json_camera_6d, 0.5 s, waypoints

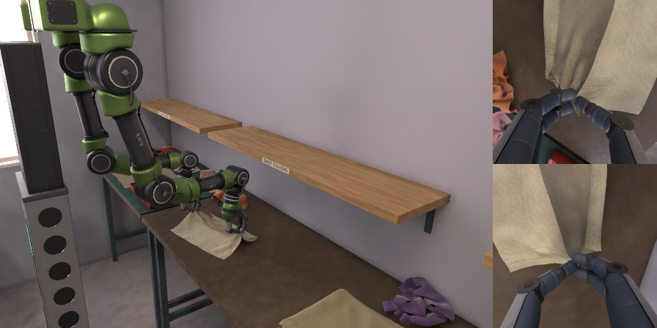R -29 263 1524, 24 80 55, 64 -56 53, 0, tips 0 -5 141, 12 5 144, -12 4 144. L -233 199 1704, 24 80 55, -64 56 -53, 0, tips 0 7 143, 12 -7 145, -12 -7 144. Base. Camera 1607, 0 -94 -33
{"right": {"position": [-0.029, 0.263, 1.524], "rotation": [-0.733, -0.225, 0.642, 0.636, -0.560, 0.530], "gripper": 0.000, "thumb": [0.000, -0.005, 0.141], "index": [0.012, 0.005, 0.144], "middle": [-0.012, 0.004, 0.144]}, "left": {"position": [-0.233, 0.199, 1.704], "rotation": [0.734, 0.224, -0.641, -0.635, 0.560, -0.532], "gripper": 0.000, "thumb": [0.000, 0.007, 0.143], "index": [0.012, -0.007, 0.145], "middle": [-0.012, -0.007, 0.144]}, "base": [0.000, 0.000, 0.000]}

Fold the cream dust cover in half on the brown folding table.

{"right": {"position": [-0.030, 0.205, 1.501], "rotation": [-0.702, -0.230, 0.674, 0.578, -0.737, 0.351], "gripper": 0.000, "thumb": [0.000, 0.009, 0.134], "index": [0.012, -0.008, 0.138], "middle": [-0.012, -0.008, 0.138]}, "left": {"position": [-0.227, 0.137, 1.690], "rotation": [0.702, 0.235, -0.673, -0.581, 0.734, -0.350], "gripper": 0.000, "thumb": [0.000, -0.009, 0.134], "index": [0.012, 0.006, 0.139], "middle": [-0.012, 0.006, 0.139]}, "base": [0.000, 0.000, 0.000]}
